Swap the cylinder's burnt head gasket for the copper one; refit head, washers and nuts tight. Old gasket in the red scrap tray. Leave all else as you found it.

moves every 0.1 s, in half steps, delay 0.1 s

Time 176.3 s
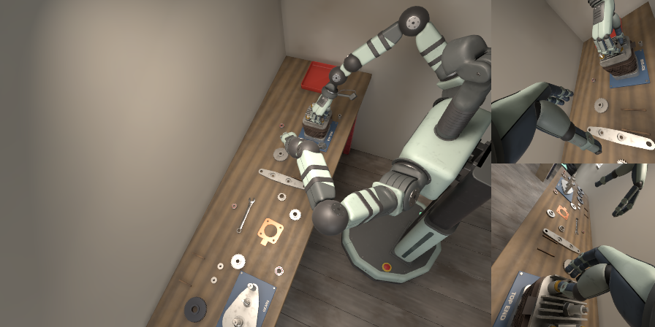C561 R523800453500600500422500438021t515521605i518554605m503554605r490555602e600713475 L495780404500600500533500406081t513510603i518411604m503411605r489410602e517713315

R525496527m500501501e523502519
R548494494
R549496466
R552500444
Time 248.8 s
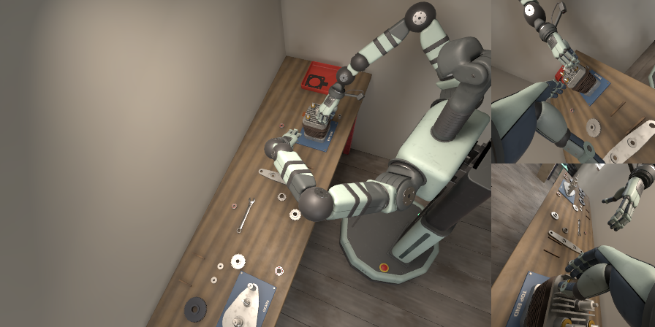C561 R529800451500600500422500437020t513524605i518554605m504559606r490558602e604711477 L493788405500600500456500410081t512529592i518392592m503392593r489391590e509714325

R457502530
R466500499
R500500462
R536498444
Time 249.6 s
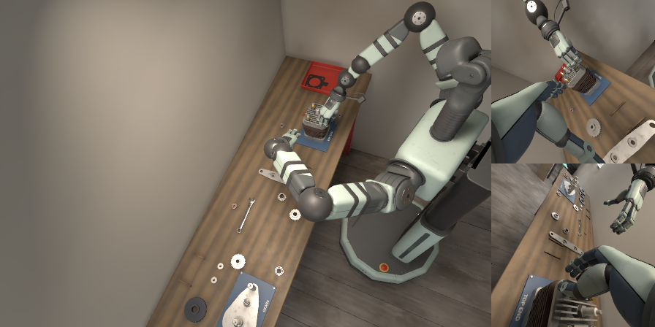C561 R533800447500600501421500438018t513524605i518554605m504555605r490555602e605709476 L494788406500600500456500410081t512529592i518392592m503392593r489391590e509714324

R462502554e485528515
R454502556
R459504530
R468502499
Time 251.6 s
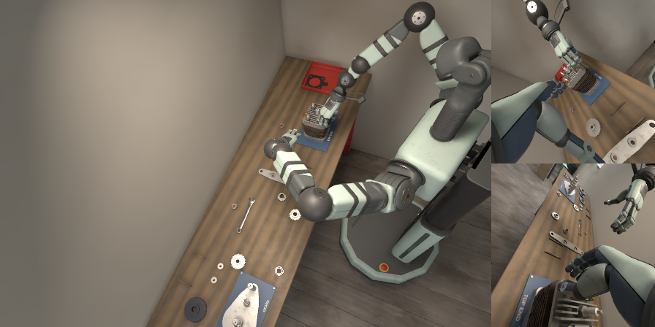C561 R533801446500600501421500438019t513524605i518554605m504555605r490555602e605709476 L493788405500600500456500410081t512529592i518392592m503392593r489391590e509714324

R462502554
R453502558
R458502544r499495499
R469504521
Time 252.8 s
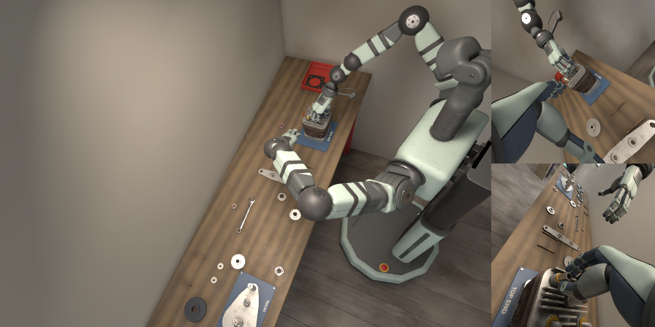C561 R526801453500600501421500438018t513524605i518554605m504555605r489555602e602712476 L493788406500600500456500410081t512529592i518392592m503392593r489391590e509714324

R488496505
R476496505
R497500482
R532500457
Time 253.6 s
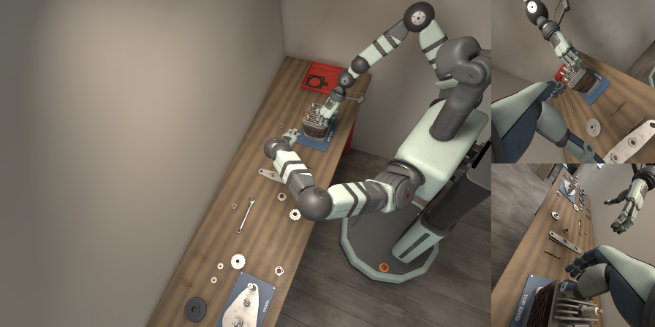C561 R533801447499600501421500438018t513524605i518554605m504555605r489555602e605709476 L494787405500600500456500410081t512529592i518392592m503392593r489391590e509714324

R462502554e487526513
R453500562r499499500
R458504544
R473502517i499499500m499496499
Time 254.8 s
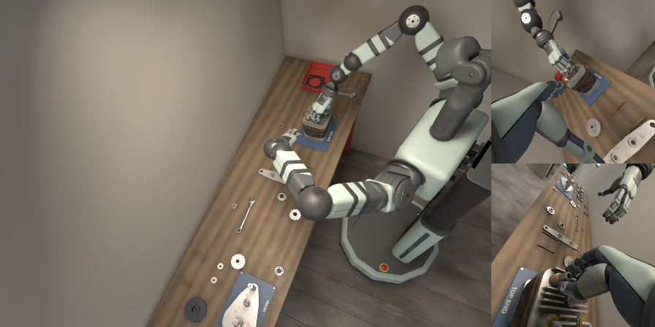C561 R526801453500600500421500438018t513524605i517555605m504555605r490555602e602712476 L493788406500600500456500410081t512529592i518392592m503392593r489391590e509714324

hold
R504498498
hold
hold
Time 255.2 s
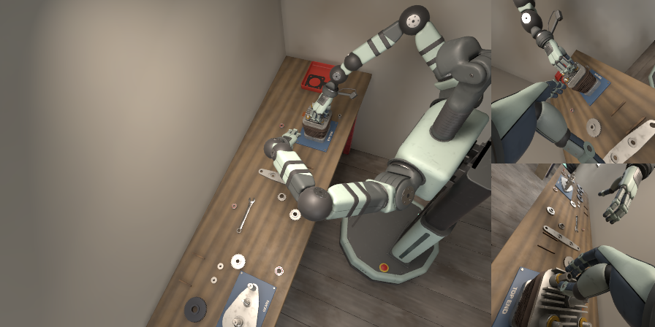C561 R526801452500600501421500438018t513524605i517555605m504555605r490555602e602712476 L493788406500600500456500410081t512529592i518392592m503392593r489391590e509714324

R502490500t500499500i500501500m500501500r500501500
R504480500t500495500i500505500m500505500r500505500
R504466504t500492500i500508500m500508500r500508500
R501458514500502500500t500492500i500508500m500507500r500508500
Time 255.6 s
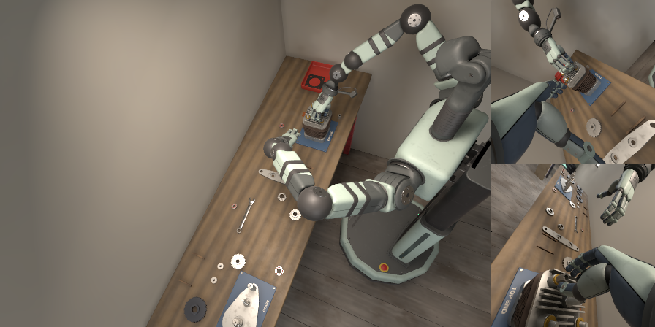C561 R526799452500600500421500438024t513521605i517557605m504558605r490558602e603711476 L493788406500600500456500410081t512529592i518392592m503392593r489391590e509714324

R498464538500506500500
R495476560500510500500i500502500m500502500r500502500
R492488582500514500500
R490498597500516500500
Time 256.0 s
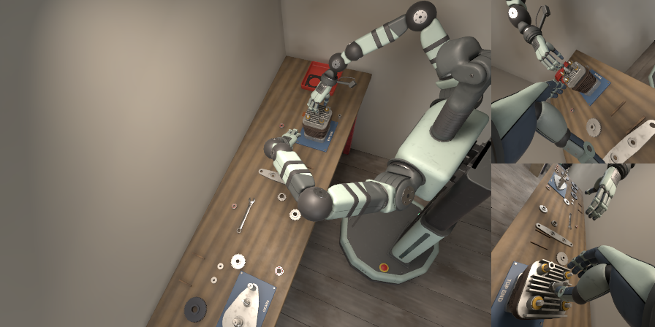C561 R525792465500600500417500444036t513515605i518564605m504563605r490564602e607710477 L493788406500600500456500410081t512529592i518392592m503392593r489391590e509714324

R490502601500516500500
R490504599500516502500
R492510590500516502500
R493522578500516500500
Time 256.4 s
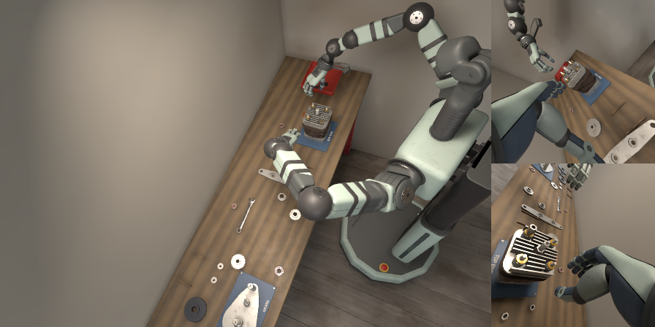C561 R523793484500600500412500453036t513515605i518564605m504564605r490564602e607714481 L493788406500600500456500410081t512529592i518392592m503392593r489391590e509714324

R496544554502518500500
R497564532502518500500
R501580516500516500500
R500588506500516502500
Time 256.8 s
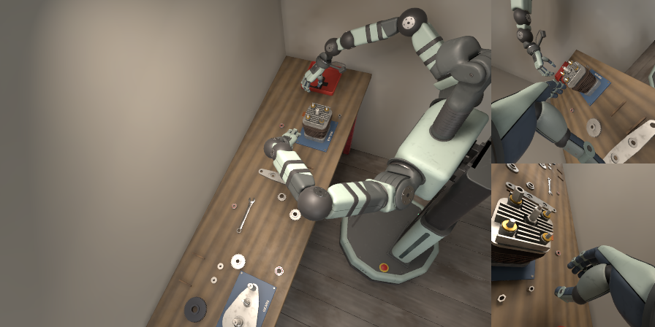C561 R522804495500600500406500465036t513515605i518564605m504564605r490564602e604721484 L493788406500600500456500410081t512529592i518392592m503392593r489391590e509714324

R502590502500518502500e483558515
R502590502500516500500e485562513
R502582502500514500500
R502572500500510502500
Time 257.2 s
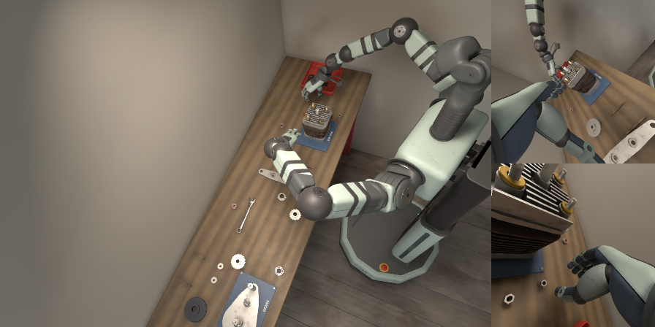C561 R522824496501600500403501476036t513515605i518564605m504564605r490564602e601733487 L493788406500600500456500410081t512529592i518392592m503392593r489391590e509714324

R502550500500506502500
R502530500
R502512498
hold
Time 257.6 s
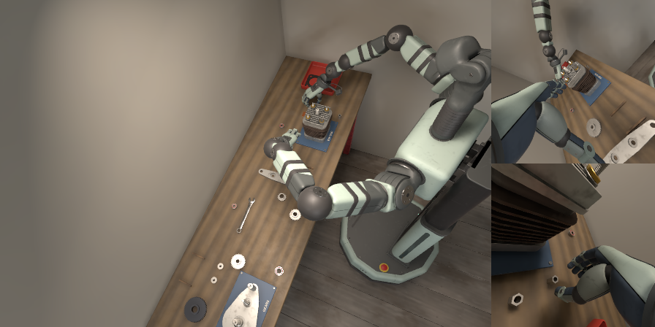C561 R522834496500600500402500480036t513515605i518564605m504564605r490564602e599741487 L493788406500600500456500410081t512529592i518392592m503392593r489391590e509714324

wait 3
R500496500
hold
hold
R502498500
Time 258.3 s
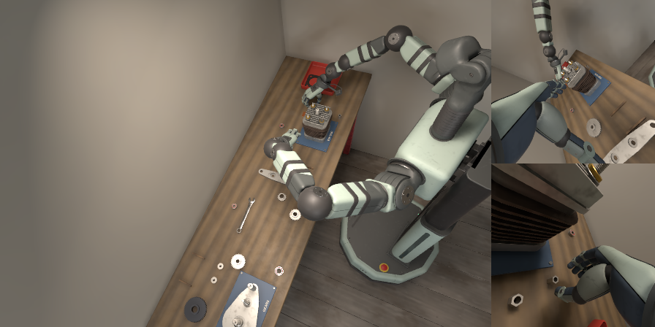C561 R521834496500600500402500480036t513515605i518564605m504564605r490564602e599742487 L493788406500600500456500410081t512529592i518392592m503392593r489391590e509714324

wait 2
R502510498500502500500t500505500i500496500m500496500r500497500
R502522498500504500500t500506500i500494500m500495500r500495500
R502532498500504500500t500506500m500495500
R502538498500504500500t500505500i500494500m500495500r500496500
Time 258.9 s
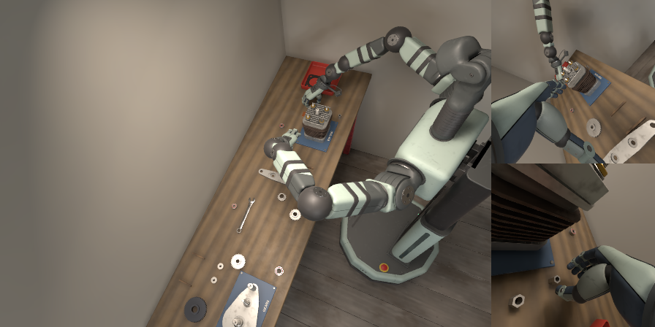C561 R521836496500600500402500481030t513518605i517560606m504561605r490562602e598743487 L493788406500600500456500410081t512529592i518392592m503392593r489391590e509714324

R502534500t500505500i500494500m500495500r500496500
R504526500t500505500i500494500m500495500r500496500
R504512500t500505500i500494500m500495500r500496500
Rt500505500i500494500m500495500r500496500
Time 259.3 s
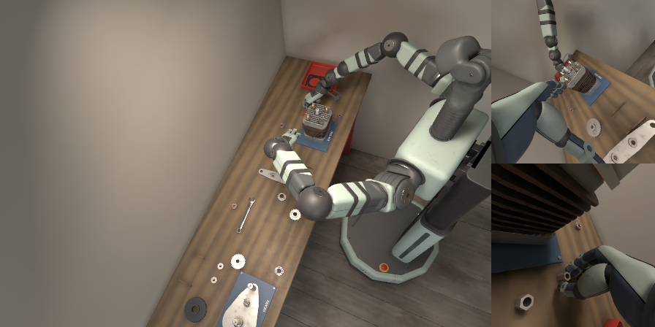C561 R521844496500600500401500483016t513525605i517553606m504554605r490556602e596749487 L493788406500600500456500410081t512529592i518392592m503392593r489391590e509714324

Rt500505500i500494500m500495500r500496500
Rt500501500i500498500m500495500r500496500
Ri500499499m500495500r500496500
Rm500495500r500496500
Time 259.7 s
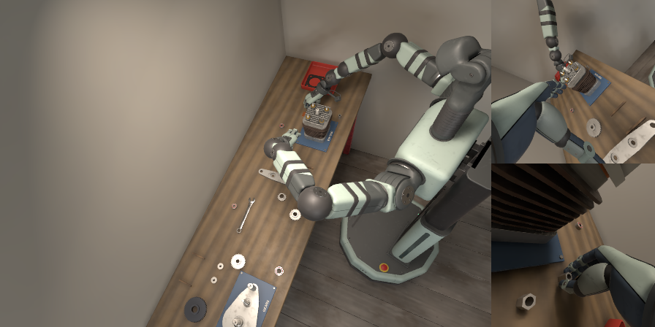C561 R521844496500600500401500483009t513527605i518549606m504549606r490552602e596749487 L493788406500600500456500410081t512529592i518392592m503392593r489391590e509714324

Rt500503499i500497499r500495500
Rt500508498i500494499m500500499r500493500
Rt501512497i500492498m500499499r500493500
Rt501514496i499491497m500498498
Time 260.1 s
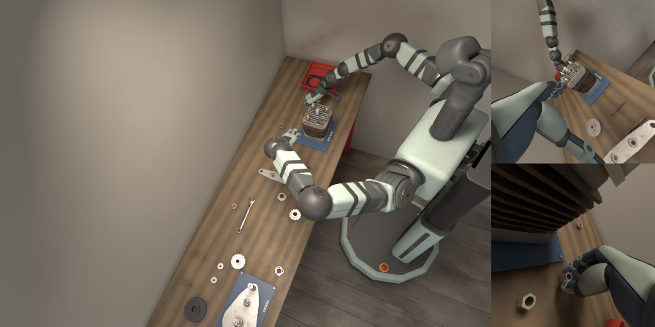C561 R521844496500600500401500483007t512527605i518549606m504545606r490546602e596749487 L493788406500600500456500410081t512529592i518392592m503392593r489391590e509714324

R502492500t502513496
R502480500i499490496m500497498
R502458500
R502434498500502500500
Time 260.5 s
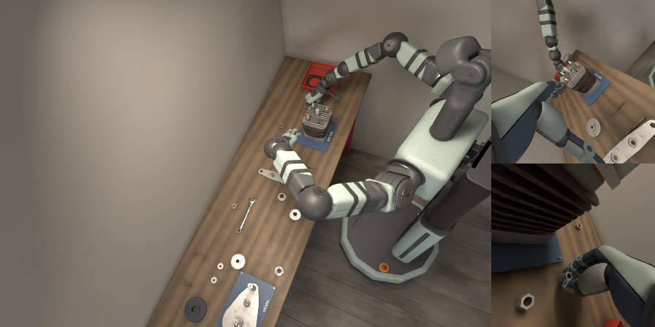C561 R521842496500600500401500483005t512529605i518549606m503545605r490541602e597748487 L493788406500600500456500410081t512529592i518392592m503392593r489391590e509714324

R504414498
R504400498502504500500
R504392496502504500500e524432495
R502390496500504500500
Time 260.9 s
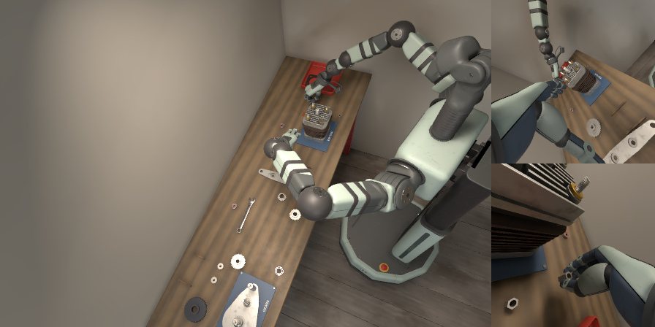C561 R521825496500600501401500485005t512529605i518549606m503544604r490541602e600734487 L493788406500600500456500410081t512529592i518392592m503392593r489391590e509714324

R502392496500504500500
R502396492500504498500
R501410478500504498500
R500430460500504500500
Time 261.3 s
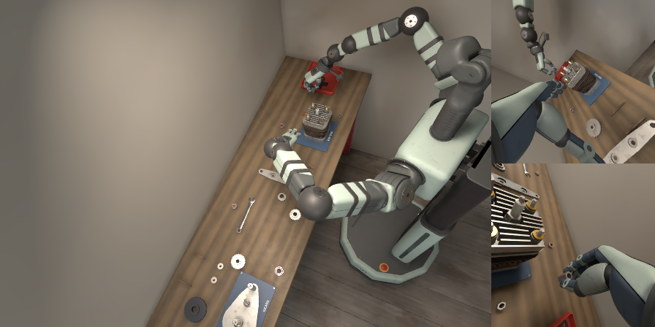C561 R521799494500600500401500488005t512529605i518549606m503544604r490541602e607717483 L493788406500600500456500410081t512529592i518392592m503392593r489391590e509714324

R497456436500506500500
R496480420
R499498424500504500500t503513496m500499500
R499508442
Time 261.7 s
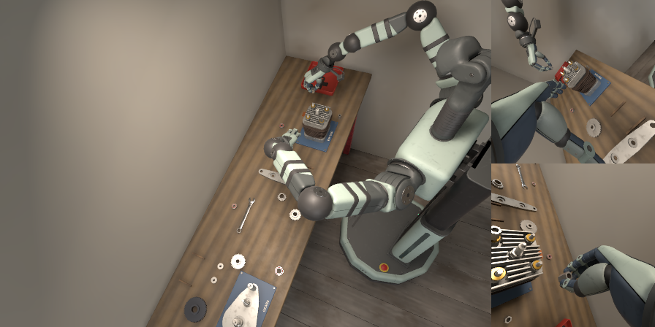C561 R520791479500600500400500492005t512529605i518549606m503544604r490541602e607710477 L493788406500600500456500410081t512529592i518392592m503392593r489391590e509714324

R501510466
R501510488
R502506498
hold
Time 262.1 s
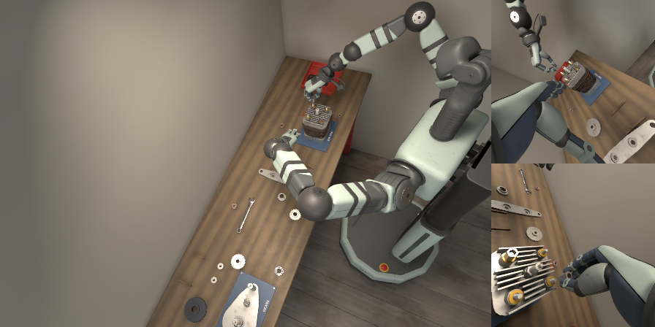C561 R519793473500600500400500493005t512530605i518549606m503545605r490541602e605710476 L493788406500600500456500410081t512529592i518392592m503392593r489391590e509714324

R504498500
R504498500
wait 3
R504500502t504512496i499488496
hold
